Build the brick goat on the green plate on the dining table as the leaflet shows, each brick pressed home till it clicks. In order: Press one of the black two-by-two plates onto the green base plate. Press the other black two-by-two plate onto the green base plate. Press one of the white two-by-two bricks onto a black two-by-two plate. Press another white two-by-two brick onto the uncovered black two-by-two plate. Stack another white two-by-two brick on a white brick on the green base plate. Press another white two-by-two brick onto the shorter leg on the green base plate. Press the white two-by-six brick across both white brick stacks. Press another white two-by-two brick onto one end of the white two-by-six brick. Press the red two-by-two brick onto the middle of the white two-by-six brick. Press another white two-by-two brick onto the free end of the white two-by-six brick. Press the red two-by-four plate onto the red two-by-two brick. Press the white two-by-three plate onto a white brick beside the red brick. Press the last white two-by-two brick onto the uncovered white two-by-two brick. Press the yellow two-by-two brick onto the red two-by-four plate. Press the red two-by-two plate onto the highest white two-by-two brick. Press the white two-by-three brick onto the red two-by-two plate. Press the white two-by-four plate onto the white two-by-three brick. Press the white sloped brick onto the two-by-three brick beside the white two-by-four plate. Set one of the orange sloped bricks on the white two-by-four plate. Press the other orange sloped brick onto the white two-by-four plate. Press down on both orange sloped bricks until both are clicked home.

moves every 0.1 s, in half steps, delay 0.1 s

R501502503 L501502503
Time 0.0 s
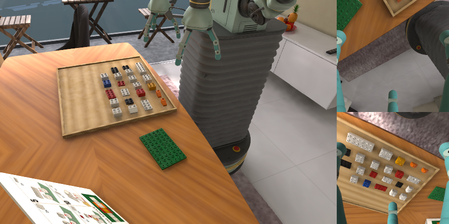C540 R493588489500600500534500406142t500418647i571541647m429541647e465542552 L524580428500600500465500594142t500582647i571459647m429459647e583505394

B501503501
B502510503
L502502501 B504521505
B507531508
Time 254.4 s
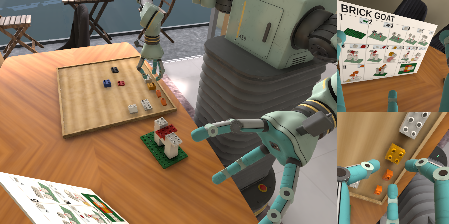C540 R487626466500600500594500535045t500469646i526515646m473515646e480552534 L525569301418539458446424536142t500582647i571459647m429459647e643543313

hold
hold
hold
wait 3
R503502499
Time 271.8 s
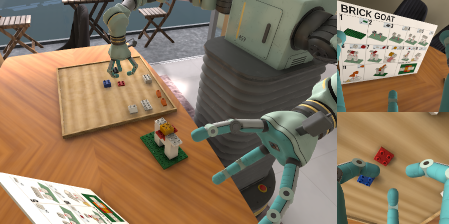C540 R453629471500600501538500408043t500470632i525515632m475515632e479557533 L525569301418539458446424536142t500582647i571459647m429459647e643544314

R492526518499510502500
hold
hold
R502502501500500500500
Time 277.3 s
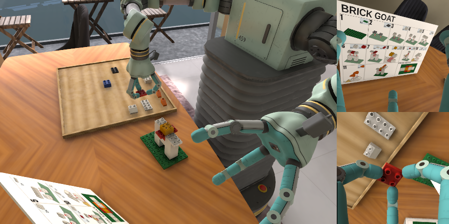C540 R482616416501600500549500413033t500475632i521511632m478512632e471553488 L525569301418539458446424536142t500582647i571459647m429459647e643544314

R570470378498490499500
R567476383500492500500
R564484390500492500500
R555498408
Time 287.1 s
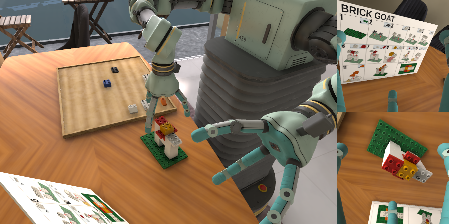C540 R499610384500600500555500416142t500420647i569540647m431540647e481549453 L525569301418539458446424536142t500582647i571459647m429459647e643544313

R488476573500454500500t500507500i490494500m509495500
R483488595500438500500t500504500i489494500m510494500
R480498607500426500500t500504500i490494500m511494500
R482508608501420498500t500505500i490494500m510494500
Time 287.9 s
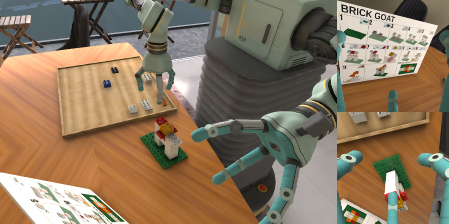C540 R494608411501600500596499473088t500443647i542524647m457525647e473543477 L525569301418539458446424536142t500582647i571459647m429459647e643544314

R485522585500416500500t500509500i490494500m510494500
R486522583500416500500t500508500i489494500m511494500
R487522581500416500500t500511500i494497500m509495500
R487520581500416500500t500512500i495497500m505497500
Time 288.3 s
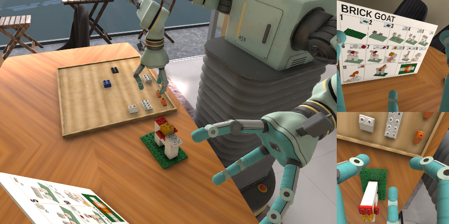C540 R492611425501600500598499520063t500453647i531518647m469518647e472542490 L525569301418539459446424536142t500582647i571459647m429459647e643544314

R487520581500416500500t500512500i497498500m503498500
R487520581500416500500t500503499i495497499m505497499
R487520581500416500500t500513496i481489493m519489493
R487522581500416500500t500503499i497498499m503498499
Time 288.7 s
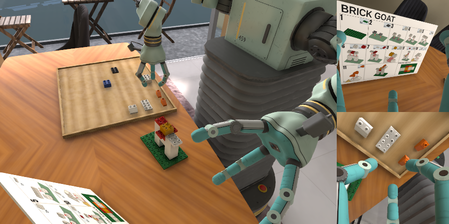C540 R489614437501600500579500562047t500464646i526515646m475514646e472541503 L525569301418539459446424536142t500582647i571459647m429459647e643544314

R486522583500416500500t500514497i487493495m513493495
R486522583500416500500t500499502i509506503m490506503e518484575
R486522588500416500500i508505503
R486522590500416500500
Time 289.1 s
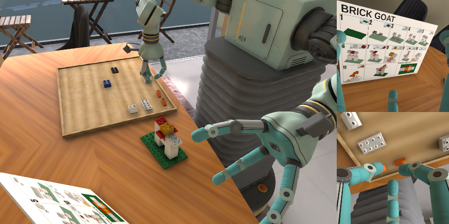C540 R487617450501600500543500590030t500473645i519511644m481511644e474540515 L525569301418539458446424536142t500582647i571459647m429459647e643544314

R483524595500416500500
R483526600500416500500
R483528606500418500500
R484532604500424500500e547522603
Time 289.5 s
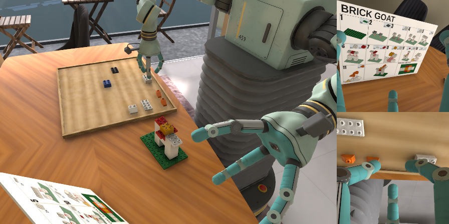C540 R484621465501600500498500600044t500470647i526515647m474515646e479539530 L525569301418539459446424536142t500582647i571459647m429459647e643544314

R485534596500436500500
R489536576500452500500
R492536553500470500500
R496530531e515520526
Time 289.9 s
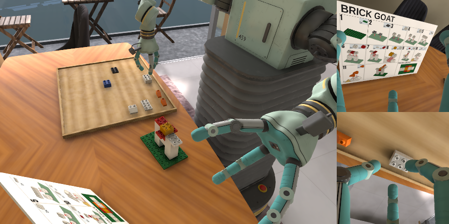C540 R482626480501600500464500593044t500470647i526515647m474515646e486543545 L525569301418539458446424536142t500582647i571459647m429459647e643543313

hold
R499510506
hold
hold
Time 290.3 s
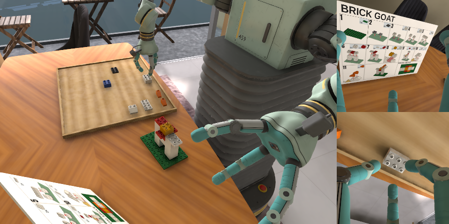C540 R481629483501600500460500592044t500470647i526515647m474515646e488546548 L525569301418539458446424536142t500582647i571459647m429459647e643543313

hold
hold
hold
R503502499
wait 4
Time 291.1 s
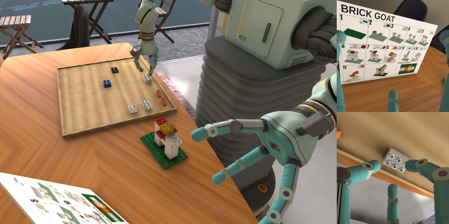C540 R481629482501600500460500592044t500470647i526515647m474515646e488546548 L525569301418539458446424536142t500582647i571459647m429459647e643543313

R498510499
R496518498499500502500
R494530498
R498538499
R500542500
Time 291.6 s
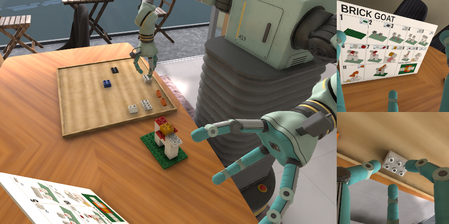C540 R481631482500600500460500592044t500470647i526515647m474515646e487547547 L525569301418539458446424536142t500582647i571459647m429459647e643543313

R502542501
R501536503
R502528501
R502518501
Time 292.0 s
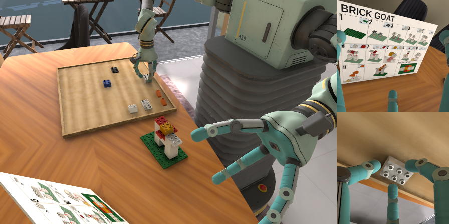C540 R480637482500600500460500592044t500470647i526515647m474515646e486550546 L525569301418539458446424536142t500582647i571459647m429459647e643543313

hold
hold
hold
Rt500504500i496497500m503498500
Rt500505500
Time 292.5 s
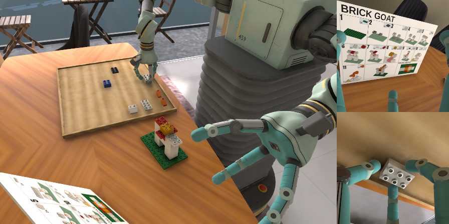C540 R480639482500600500460500592044t500470647i526515647m474515646e486551545 L525569301418539458446424536142t500582647i571459647m429459647e643543313

Rt500505500i495497500m504498500
Rt500505500i495497500m504498500
Rt500505500i498499500
Rt500505500i500500499m499501500
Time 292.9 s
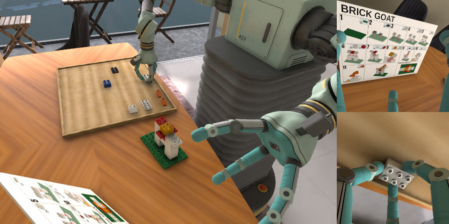C540 R480639482500600500460500592035t500476647i522512647m477513647e486551545 L525569301418539458446424536142t500582647i571459647m429459647e643543313

Rt500503499i494497498m504498499
Rt500507496i487493494m511493495
Rt500511494i481489491m518490492
Rt500512494i482490491m519490491
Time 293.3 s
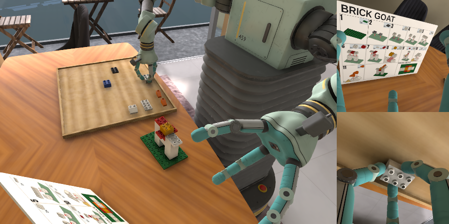C540 R480639482500600500460500592030t500479646i520511646m477512646e486551545 L525569301418539458446424536142t500582647i571459647m429459647e643543313

hold
Rm518492492
hold
hold
R501484503
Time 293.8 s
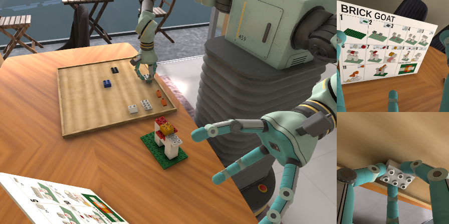C540 R480639482500600500460500592029t500480645i520510646m478512646e486551545 L525569301418539458446424536142t500582647i571459647m429459647e643543313

R501466498
R504444480
R510432456500498500500
R518432423502496501500
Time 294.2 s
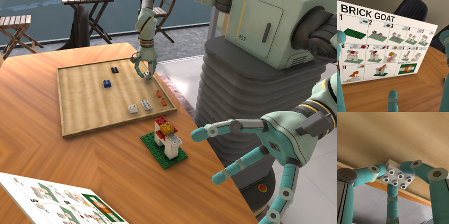C540 R480635481500600500460500592029t500480645i520510646m478512646e486549546 L525569301418539458446424536142t500582647i571459647m429459647e643543313

R522440394502494501500e449452395
R526452374502494501500
R530458365502492501500
R530460363502492501500
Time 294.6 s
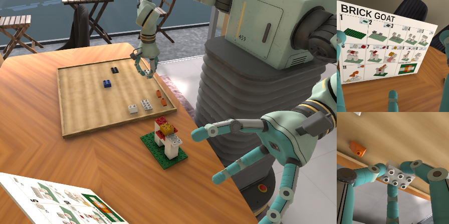C540 R483624467499600501458499591029t500480645i520510646m478512646e479543532 L525569301418539458446424536142t500582647i571459647m429459647e643544313

R530460363500492500500t500510496i482492492m518491492
R530462363500492500500
R530462363500492500500
R529462362502490501500
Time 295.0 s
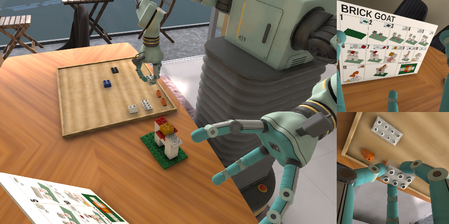C540 R487618444499600502454498589029t500480645i520510646m478512646e473538509 L525569301418539458446424536142t500582647i571459647m429459647e643544313

R529462362502490501500
R529460362502490501500
R530462365500490500500
R530466365499492502500
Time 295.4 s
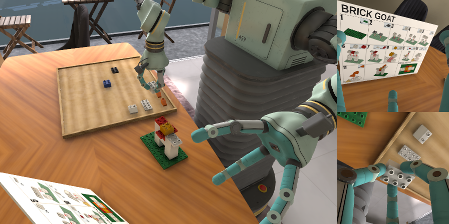C540 R491612425499600503450497587029t500480645i520510646m478512646e473534485 L525569301418539458446424536142t500582647i571459647m429459647e643544314

R530472365499492502500
R528480368499494502500
R526490378500494500500
R522504398
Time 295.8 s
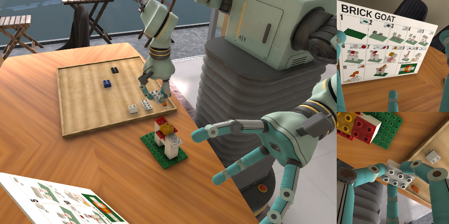C540 R496606400498600504446496584029t500480645i520510646m478512646e479532464 L525569301418539458446424536142t500582647i571459647m429459647e643544313

R518518423
R512528453i481492491
R506530476
hold
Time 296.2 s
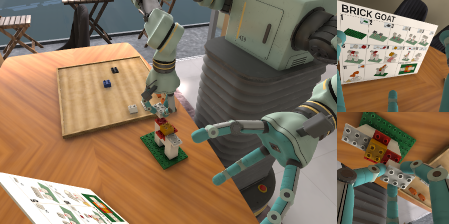C540 R499608385498600504444496583029t500480645i520510646m478512646e485534450 L525569301418539458446424536142t500582647i571459647m429459647e643544313

hold
hold
hold
R501502503
hold
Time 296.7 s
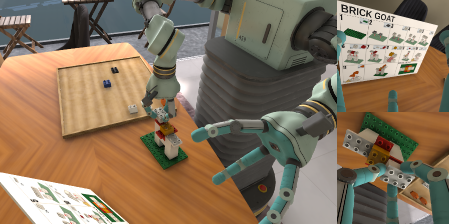C540 R499610384498600504444496583029t500480645i520510646m478511646e485536449 L525569301418539458446424536142t500582647i571459647m429459647e643544313

hold
R500502504
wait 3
R501504503499498502500
R501508503
R501510503
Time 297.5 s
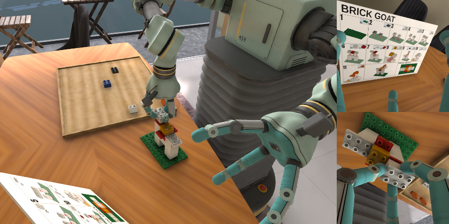C540 R499610384498600503444496583029t500480645i520510646m478511646e485536449 L525569301418539458446424536142t500582647i571459647m429459647e643544313

R500510504
R498506506
R498504506
R499504506
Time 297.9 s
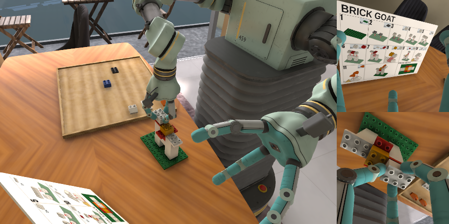C540 R499612384497600503443496582029t500480645i520510646m478511646e485537449 L525569301418539458446424536142t500582647i571459647m429459647e643544313

R502504505
R503506503
R501508503
R501514503t500509496m519492491
R501520503
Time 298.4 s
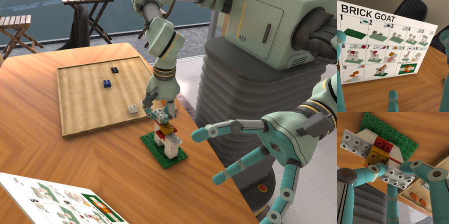C540 R499612384497600503444496582029t500480645i520510646m478511646e485537449 L525569301418539458446424536142t500582647i571459647m429459647e643544313

R501522503
R501522503
hold
hold
R501512503
